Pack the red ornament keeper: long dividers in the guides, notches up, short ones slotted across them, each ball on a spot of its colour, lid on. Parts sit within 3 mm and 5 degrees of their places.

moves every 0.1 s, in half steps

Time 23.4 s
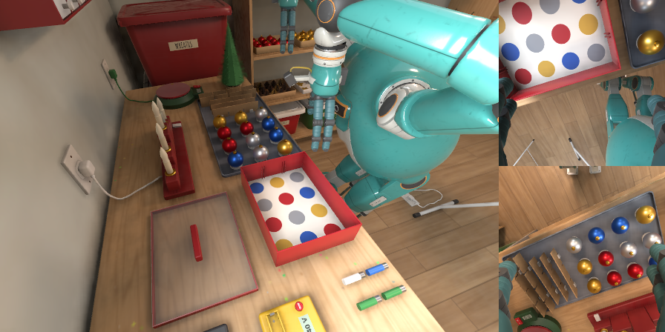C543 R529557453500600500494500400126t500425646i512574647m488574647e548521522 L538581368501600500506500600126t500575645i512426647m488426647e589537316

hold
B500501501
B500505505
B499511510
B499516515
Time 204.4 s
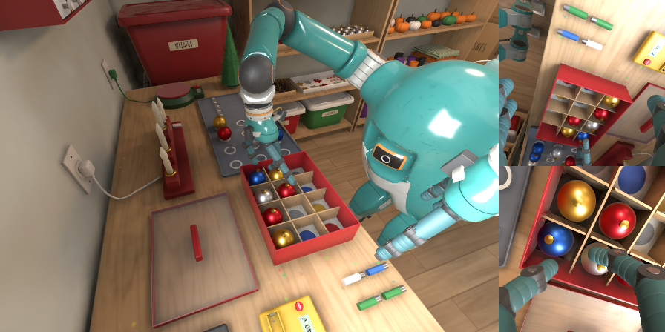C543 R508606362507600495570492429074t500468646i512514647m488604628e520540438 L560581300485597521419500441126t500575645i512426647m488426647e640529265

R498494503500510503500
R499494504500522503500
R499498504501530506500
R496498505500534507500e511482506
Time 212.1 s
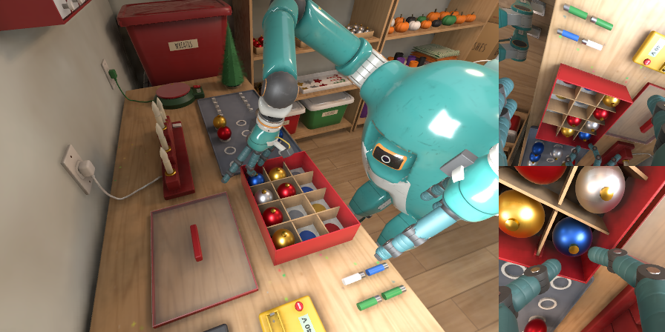C543 R502611366477597508434490425071t500471646i512514647m488604628e525531432 L560581300485597521419500441126t500575645i512426647m488426647e640529265

R500480500
hold
R500500500
hold
Rt500489500i500490498
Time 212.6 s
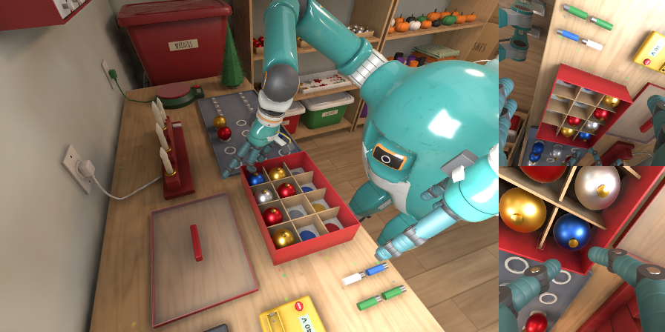C543 R502608366477597508434491425071t500470646i512514647m488604628e526530433 L560581300485597521419500441126t500575645i512426647m488426647e640529265

Rt500479501i500485494
Rt500480500i500486494
Rt500483499i500491494
Rt500487499i500494495
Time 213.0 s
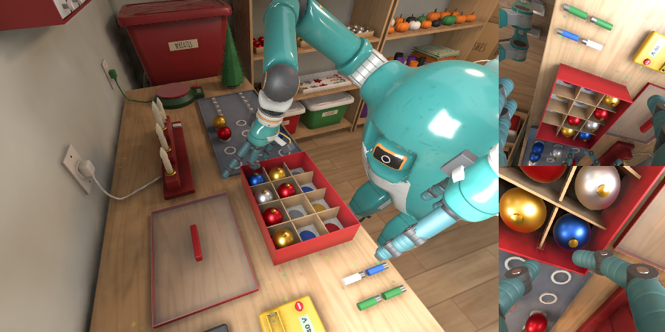C543 R502608366477597508434491425087t500447646i512499640m488604628e526530433 L560581300485597521419500441126t500575645i512426647m488426647e640529265

hold
Rt500493500
Rt500494500
Rt500494500
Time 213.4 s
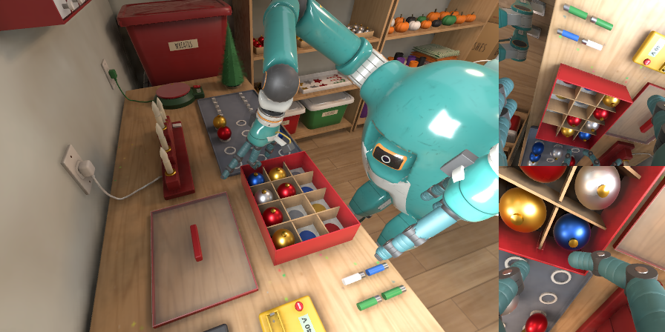C543 R502608366477597508434491425095t500438646i512496638m488604628e526530433 L560581300485597521419500441126t500575645i512426647m488426647e640529265

hold
hold
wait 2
R500496507t500501500
R498492519497500500500
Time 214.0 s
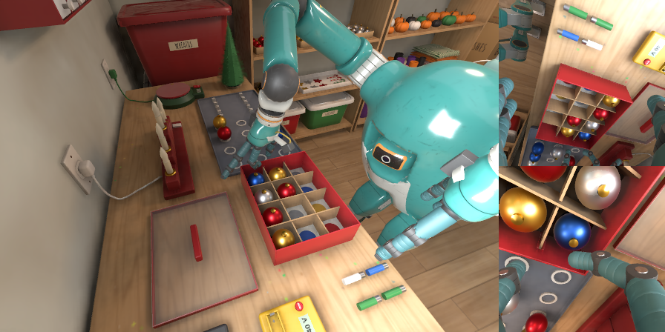C543 R502608367477597508434491425098t500435646i512496637m488604628e526530433 L560581300485597521419500441126t500575645i512426647m488426647e640529265

R496494539494500498500
R492498561490500497500
R487500580486500495500e507510605
R487500595484502495500e516514619
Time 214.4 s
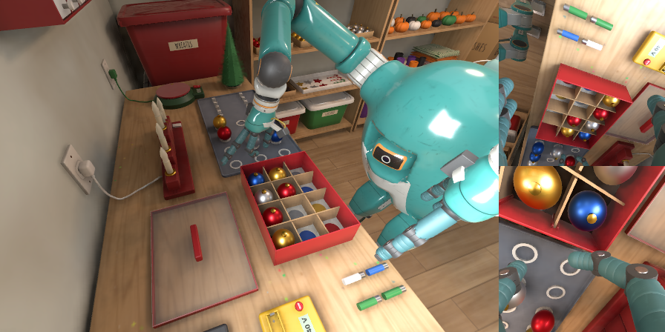C543 R500607379479598501434487426097t500436646i512496637m488604628e526531449 L560581300485597521419500441126t500575645i512426647m488426647e640529265

R487500598482502494500e525522624
R489500599482500494500
R487502600485500494500
R487502595485502494500
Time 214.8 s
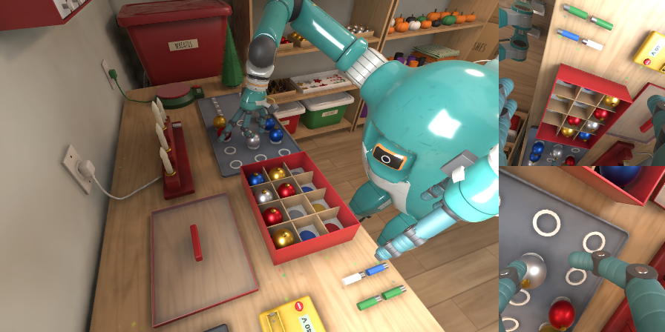C543 R497607399483598488433480429097t500436646i512496637m488604628e533538476 L560581300485597521419500441126t500575645i512426647m488426647e640529265

R489512579486502495500
R492522561490500497500
R496526535
R498524513
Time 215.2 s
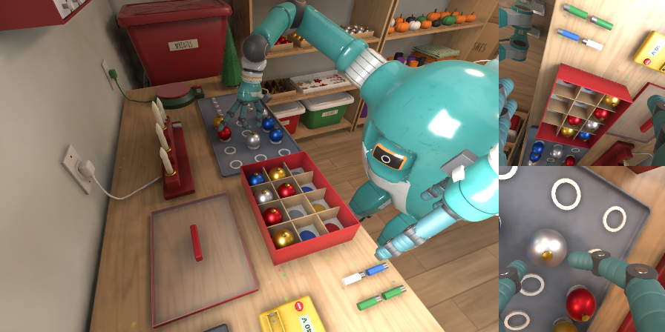C543 R495611413485597480432475431097t500436646i512496637m488604628e539545490 L560581300485597521419500441126t500575645i512426647m488426647e640529265

R499514502
hold
hold
R503518502498502499500t500498500m500502498e501498498
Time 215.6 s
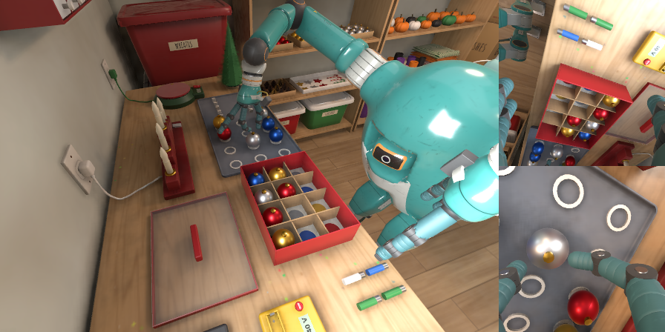C543 R495612413485597481432476431097t500436646i512496637m488604628e539546490 L560581300485597521419500441126t500575645i512426647m488426647e640529265

R504534505500502497500
R502536504m500502498
R500530503m500502498
R498524499
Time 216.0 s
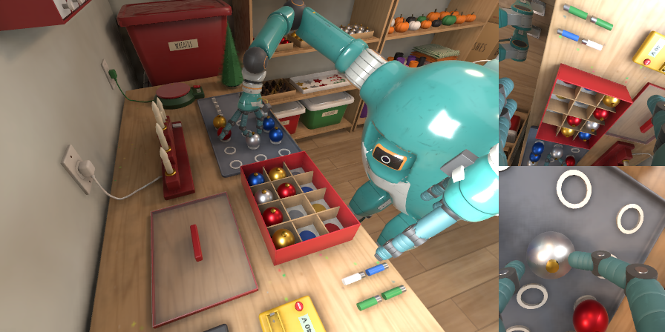C543 R496619413486597481431476431100t500434646i512496637m488606626e539547489 L560581300485597521419500441126t500575645i512426647m488426647e640530265

R500518497
hold
R498502499
hold
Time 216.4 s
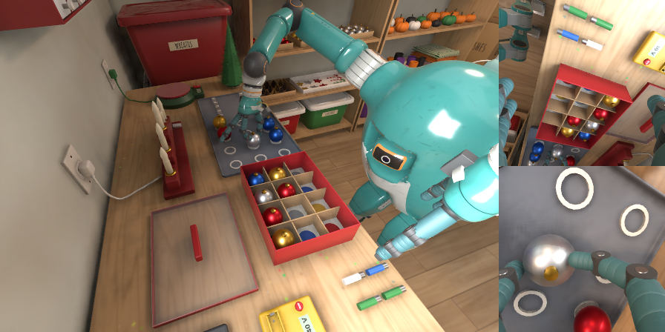C543 R496622413486597481431476431100t500434646i512496637m488606625e538547489 L560581300485597521419500441126t500575645i512426647m488426647e640530265

R500500500
Rt500504500i500497497
hold
Rt500504500
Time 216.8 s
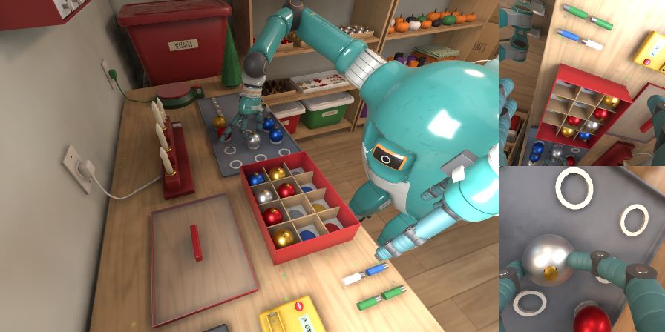C543 R496622413486597481431476431097t500436646i512495636m488606625e538547489 L560581300485597521419500441126t500575645i512426647m488426647e640530265

Rt500505500i500496497
Ri500495496
Rt500506500
Rt500508501
Rt500511501i500495496
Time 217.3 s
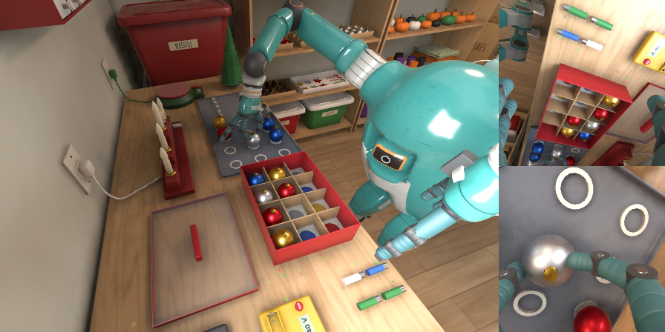C543 R496622413486597481431476431096t500437645i512495635m488606625e538547489 L560581300485597521419500441126t500575645i512426647m488426647e640530265

hold
hold
R500492500
R500480500
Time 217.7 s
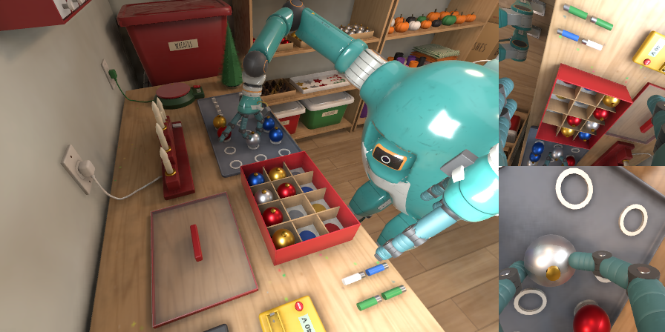C543 R496620413486597481431476431095t500439645i512497636m488606625e538547489 L560581300485597521419500441126t500575645i512426647m488426647e640530265

R500468500
R500458500
R504438495
R510424487
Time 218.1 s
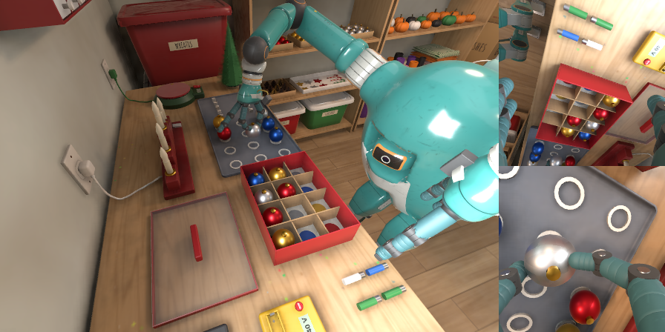C543 R496612413486597481431476431095t500439645i512497636m488607625e540545490 L560581300485597521419500441126t500575645i512426647m488426647e640530265

R528434463501496498500
R546458439505494496500
R557480423508492496500
R561492418506492495500
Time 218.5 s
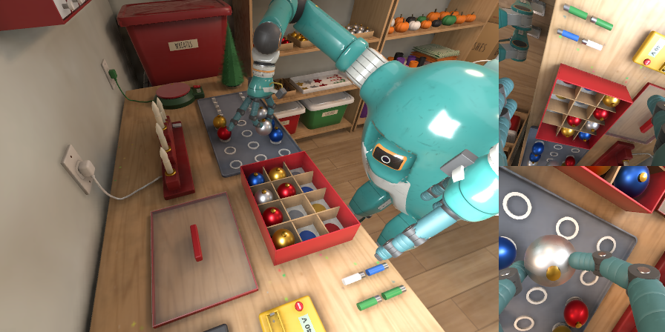C543 R505601402488598483434480428095t500439645i512497636m488607625e536539482 L560581300485597521419500441126t500575645i512426647m488426647e640529265

R564500418506492495500
R562500417506492495500
R562500417506492495500e476466415
R561500418505492496500e483466412
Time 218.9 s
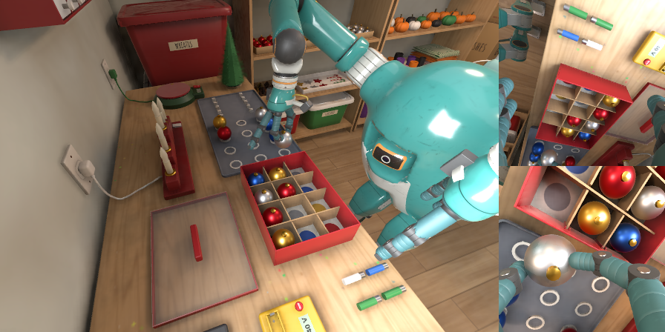C543 R520601382493599489438487423095t500439645i512497636m488607625e530532465 L560581300485597521419500441126t500575645i512426647m488426647e640529265

R557502428505492496500e488474419
R548504439504492495500e491482428
R530512460
R514518481
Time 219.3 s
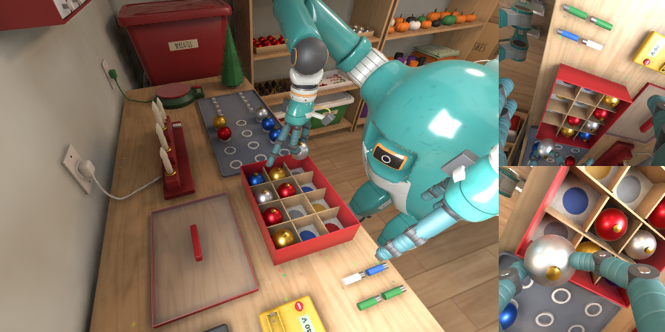C543 R529603371495599491441490420095t500439645i512497636m488607625e528528450 L560581300485597521419500441126t500575645i512426647m488426647e640529265

R505516496
hold
hold
hold
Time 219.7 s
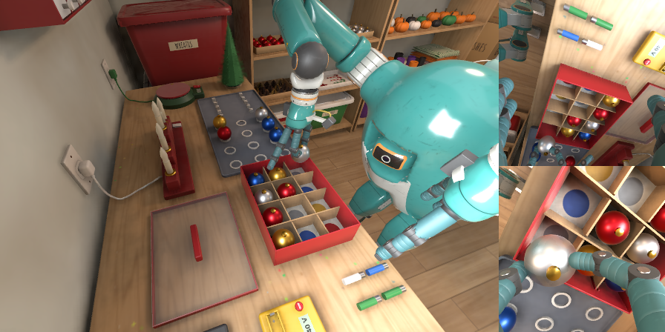C543 R529604371495599491441490420095t500439645i512497636m488607625e528529449 L560581300485597521419500441126t500575645i512426647m488426647e640529265

R497516500500502497500
R496532502498504496500
R496546502498504496500
R498548503497504498500
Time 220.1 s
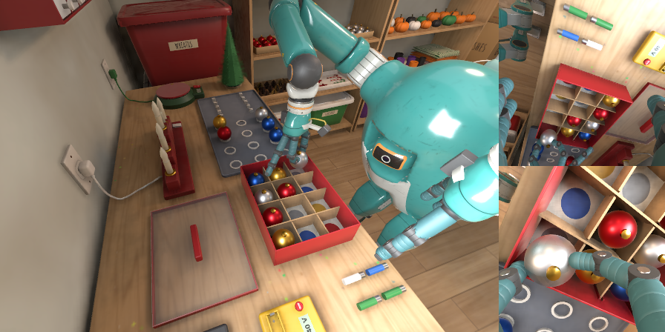C543 R528612371498599490439491422095t500439645i512497636m488607625e526532449 L560581300485597521419500441126t500575645i512426647m488426647e640529265

R499550502
R500546500
R500534500e494508488
R500524500
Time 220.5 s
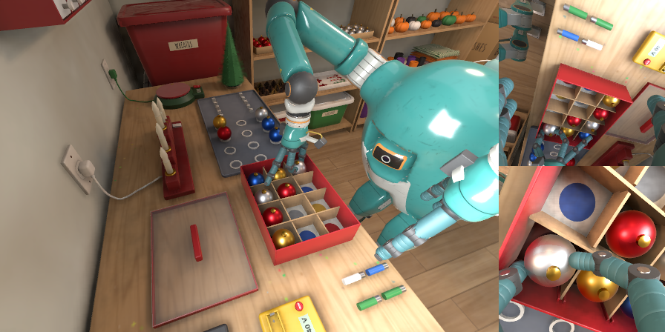C543 R528620371498599489438490422095t500439645i512497636m488607625e523535448 L560581300485597521419500441126t500575645i512426647m488426647e640529265

R500516500
R502516501
R500508500
hold
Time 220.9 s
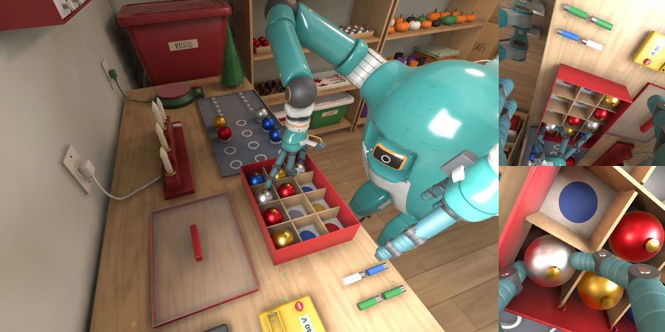C543 R528623371498599489438490422095t500439645i512497636m488607625e523536447 L560581300485597521419500441126t500575645i512426647m488426647e640529265

hold
Rt500501501i500499499m500501499
hold
hold
Rt500500501i500502501
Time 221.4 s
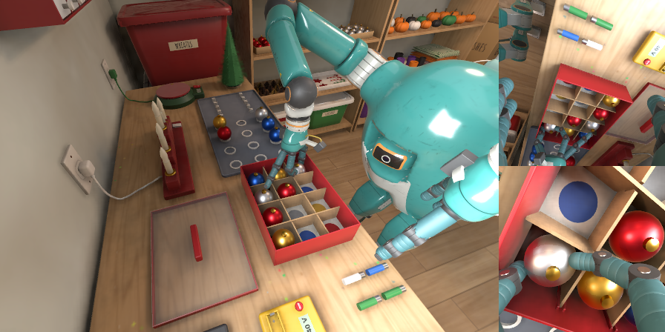C543 R528623372498599489438490422097t500438645i512497636m488607625e523536447 L560581300485597521419500441126t500575645i512426647m488426647e640529265

Rt500499500
Rt500498500
Rt500497499
hold
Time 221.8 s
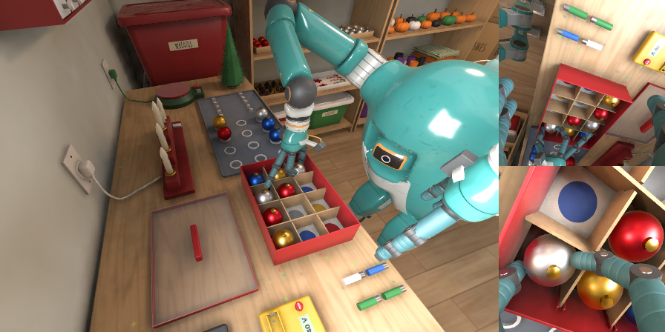C543 R528623371498599489438490422100t500436645i512498636m488607624e523536447 L560581300485597521419500441126t500575645i512426647m488426647e640529265

hold
hold
hold
hold
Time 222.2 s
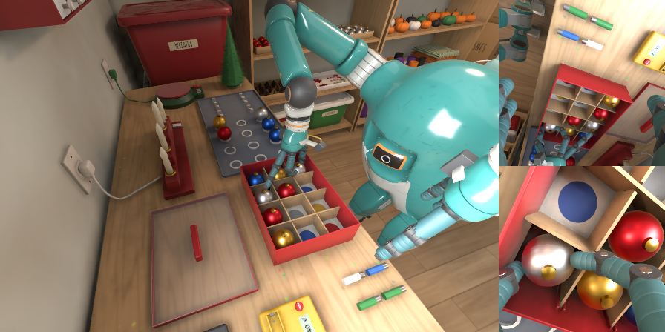C543 R528623371498599489438490422101t500434645i512498636m488607624e523536447 L560581300485597521419500441126t500575645i512426647m488426647e640529265

R500498500
R500494500
R500492500t500500501
R500492500
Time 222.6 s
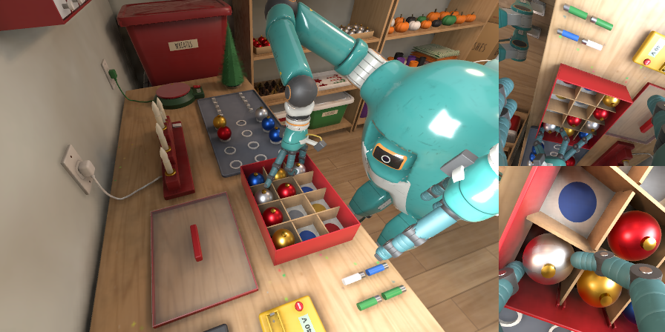C543 R528622371498599489438490422101t500434645i512498637m488607624e523536447 L560581300485597521419500441126t500575645i512426647m488426647e640529265

R500490500i500499500
R500482500
R500466500
R499452504i500499500
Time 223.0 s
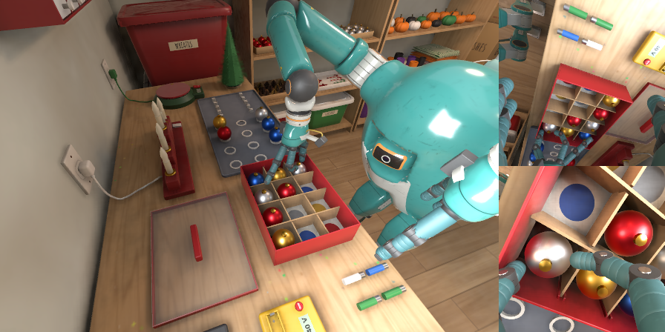C543 R528617371498599489438490422101t500434646i512498637m488607624e524534448 L560581300485597521419500441126t500575645i512426647m488426647e640529265

R494444521i500499500e520480533
R490446543499502502500
R483468572496506505500
R478490596495508506500
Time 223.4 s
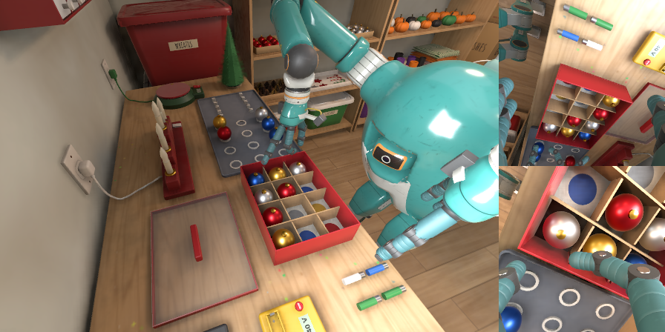C543 R526607380496599487437488424100t500435646i512497637m488607624e529532461 L560581300485597521419500441126t500575645i512426647m488426647e640529265

R474500608495506506500e541530618
R476502609495506506500e547544618
R477502608495508506500e554556615
R475504606495508506500
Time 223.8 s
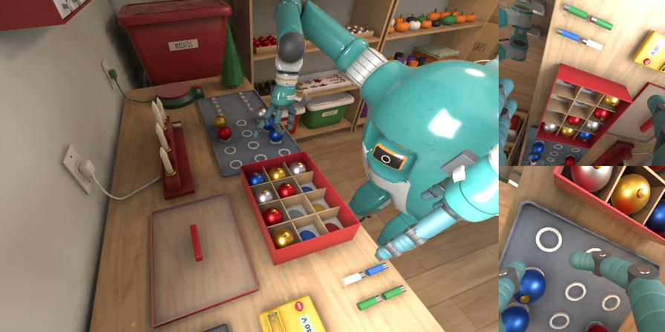C543 R521607403490598483434481428100t500435646i512497637m488607624e539542487 L560581300484597521419500441126t500575645i512426647m488426647e640529265

R477510595495506506500
R481516578496506505500
R490524550
R496526519502502501500
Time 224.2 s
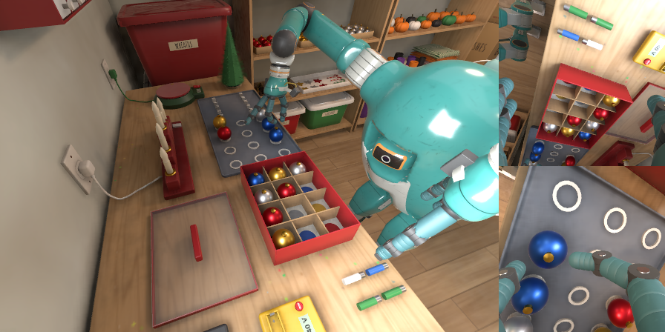C543 R517610419486597480432476431100t500435646i512497637m488607624e550552501 L560581300485597521419500441126t500575645i512426647m488426647e640529265

R498516503
R500506500
hold
R500500500
R500502500t500498500i500501502m500499501
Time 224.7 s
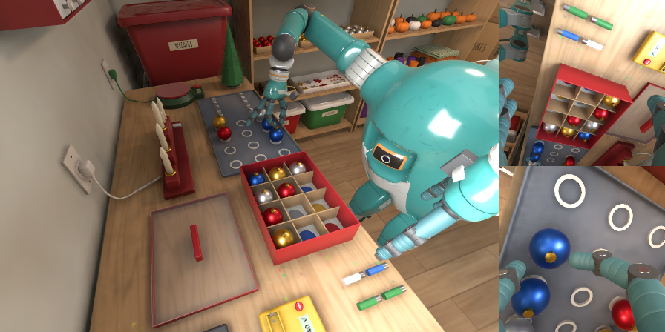C543 R516613420486597481432476431100t500434646i512497637m488607624e550552502 L560581300485597521419500441126t500575645i512426647m488426647e640529265

R500516500
R502532501499500502500t500498500m500499501
R502536501i500501502m500498502
R500530503
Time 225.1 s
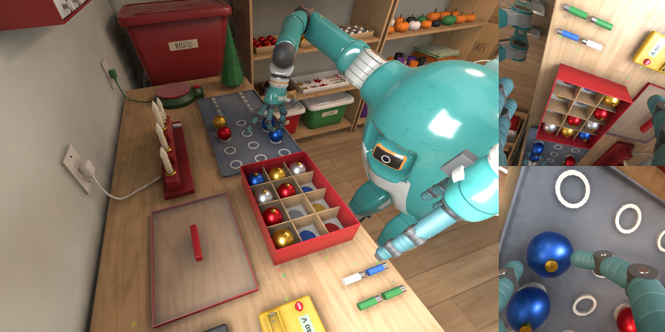C543 R517619420485597480432476431103t500432646i512498639m488606626e550553502 L560581300485597521419500441126t500575645i512426647m488426647e640529265

R498522499
R498516496
hold
hold
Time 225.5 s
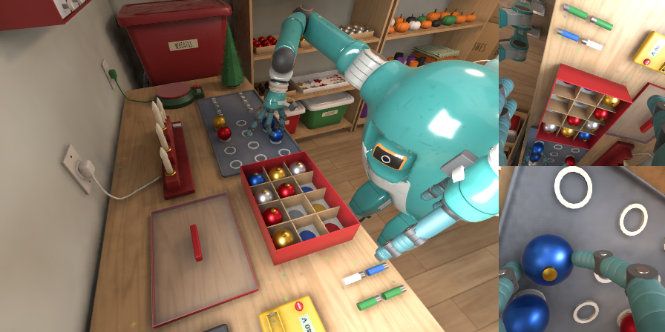C543 R516622420485597480432476431102t500432646i512499640m488605627e549553501 L560581300485597521419500441126t500575645i512426647m488426647e640529265

R500500500
hold
Rt500504500i500496497
hold
Rt500504500
Rt500504500i500498498
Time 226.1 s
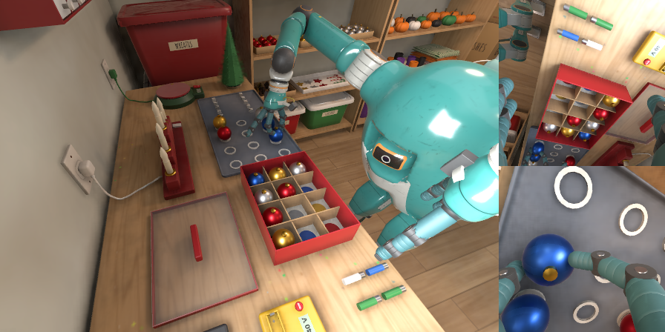C543 R516622420485597480432476431098t500435646i512496638m488605627e549553501 L560581300485597521419500441126t500575645i512426647m488426647e640529265

Rt500505500i500497498
Rt500505500i500497497
Rt500506500i500496497
Rt500508500i500495496
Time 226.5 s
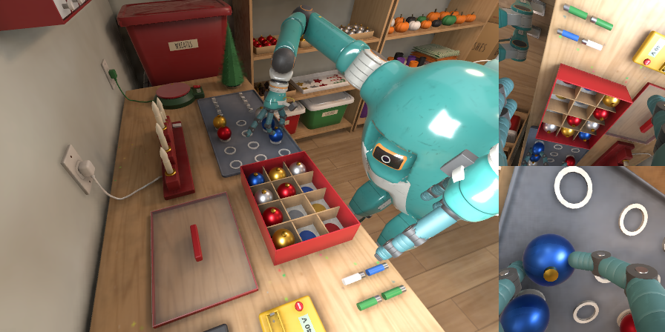C543 R516622420485597480432476431096t500437645i512496637m488605627e549553501 L560581300485597521419500441126t500575645i512426647m488426647e640529265

Rt500510501
hold
hold
R500490500
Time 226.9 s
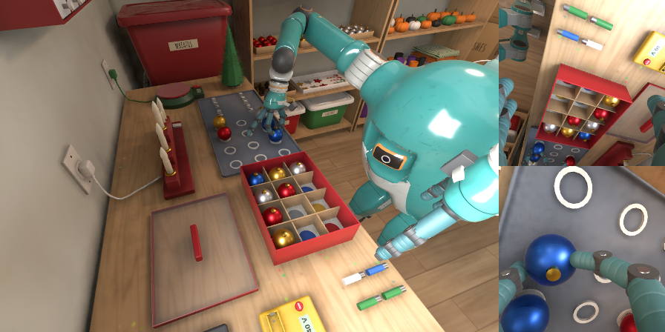C543 R516622420485597480432476431094t500439645i512498638m488605627e549553501 L560581300485597521419500441126t500575645i512426647m488426647e640529265

R500480500
R500468500
R500456500
R502436494
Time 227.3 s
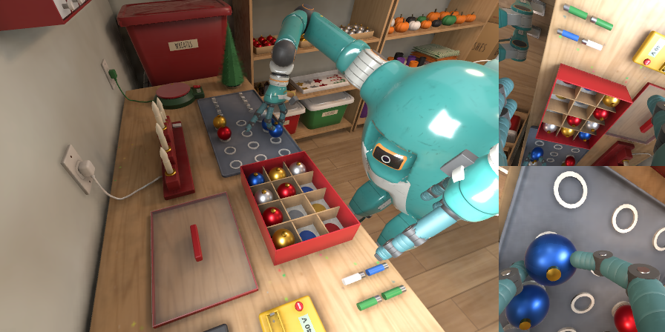C543 R516617420485597480432476431094t500439645i512498638m488605627e550553502 L560581300485597521419500441126t500575645i512426647m488426647e640529265

R503422482
R512436451502496497500e469460462
R520462420505494496500e446444432
R524482401505494496500e437440413
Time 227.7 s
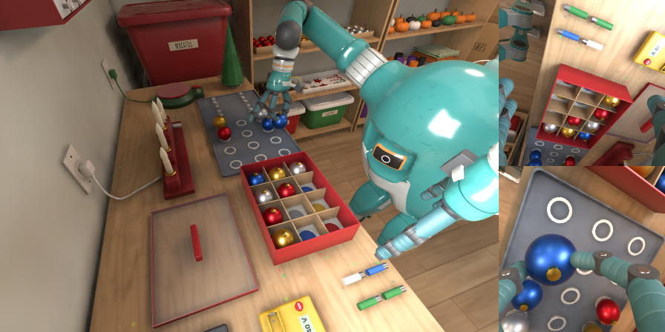C543 R519602410487597482433478429094t500439645i512498638m488605627e544545494 L560581300485597521419500441126t500575645i512426647m488426647e640529265

R525494396505494496500e439446404
R527500398505492496500e443452395
R527500398504492495500e453460392
R525500399504494495500e463464390
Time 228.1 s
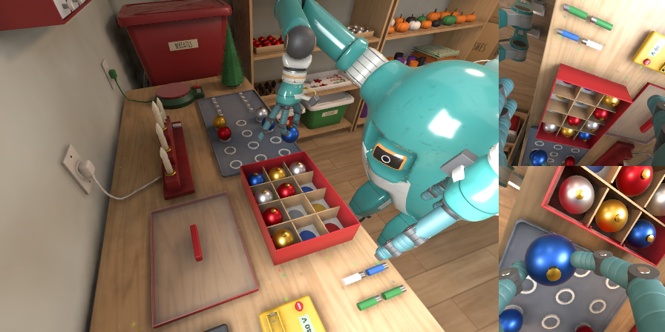C543 R525602388490599486436483425094t500439645i512498638m488605627e532534471 L560581300485597521419500441126t500575645i512426647m488426647e640529265

R525500399504494498500e471470388
R527500398504494498500e478476386
R527500400504494495500e484486388
R524500408504494495500e489492397
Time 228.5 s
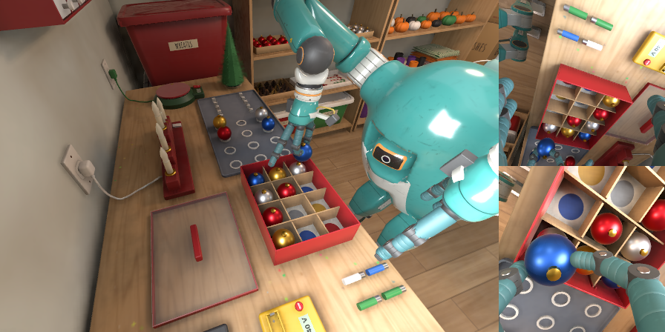C543 R530602370493599489439487422094t500439645i512498638m488605627e527529446 L560581300485597521419500441126t500575645i512426647m488426647e640529265

R520504423502494497500e495498414
R513512450
R505518476
R500514493
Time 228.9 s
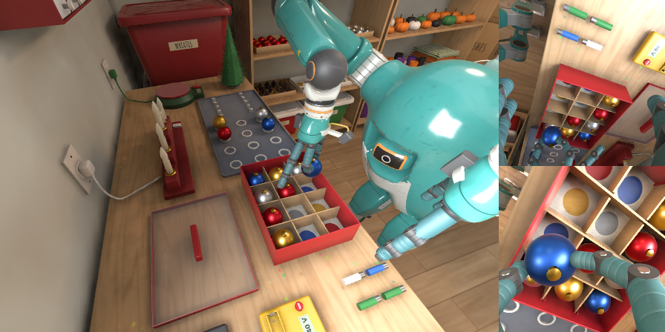C543 R534604355495599491441490420094t500439645i512498638m488605627e526529433 L560581300485597521419500441126t500575645i512426647m488426647e640529265

R500506500
hold
hold
R499514502498502499500
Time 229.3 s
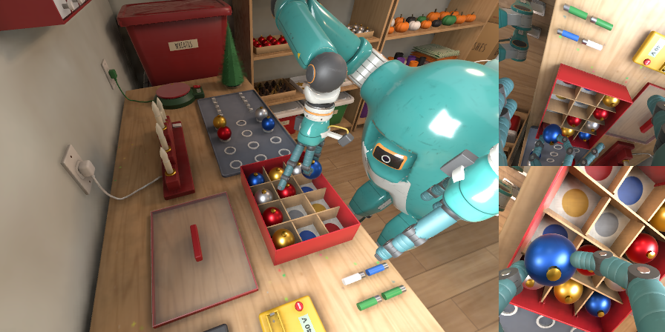C543 R534605355495599490441489420094t500439645i512498638m488605627e526529433 L560581300485597521419500441126t500575645i512426647m488426647e640529265

R498532503495504496500
R496544505
R498548503497502498500
R502550501e490516493
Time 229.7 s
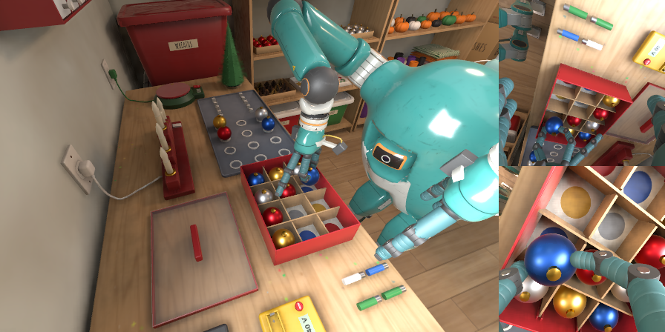C543 R533613356497599488439489422094t500439645i512498638m488605627e523534434 L560581300485597521419500441126t500575645i512426647m488426647e640529265

R500544500e493512492
R500534500
R500524500
R500516500
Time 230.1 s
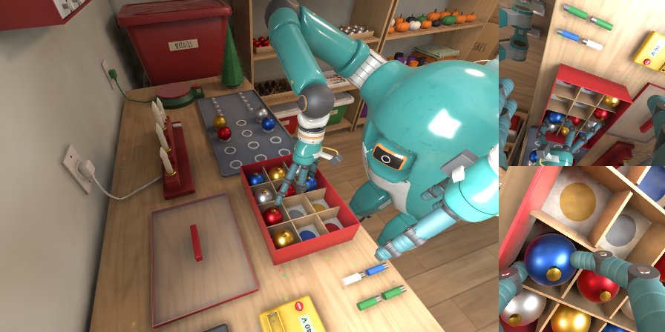C543 R533621356497599488439489422094t500439645i512498638m488605627e522536432 L560581300485597521419500441126t500575645i512426647m488426647e640529265

R500514500
R500510500
hold
hold
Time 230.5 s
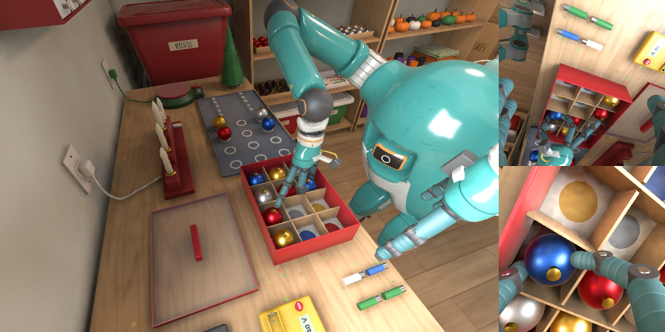C543 R533623356497599488439489422094t500439645i512498638m488605627e521537432 L560581300485597521419500441126t500575645i512426647m488426647e640529265

Rt500501501i500498499m500501500
Ri500499499
Rm500501499
hold
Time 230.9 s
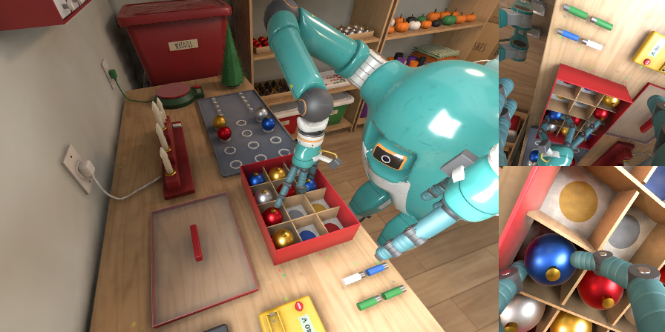C543 R533623356497599488439489422095t500438645i512498638m488605627e521537432 L560581300485597521419500441126t500575645i512426647m488426647e640529265

Rm500501499
hold
Rt500501501i500501501
hold
Ri500502501
Rt500499500i500502501
Rt500498500
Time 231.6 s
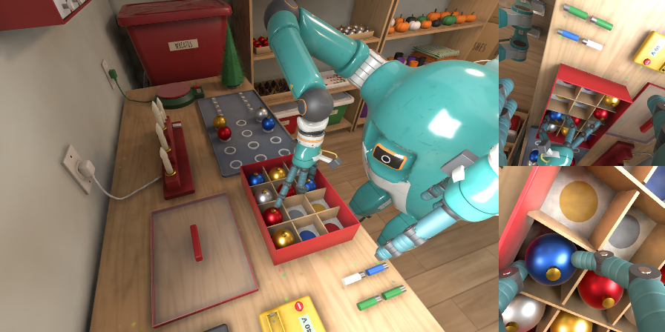C543 R533623356497599488439489422096t500438646i512499638m488605627e521537432 L560581300485597521419500441126t500575645i512426647m488426647e640529265

Rt500497499
hold
hold
hold
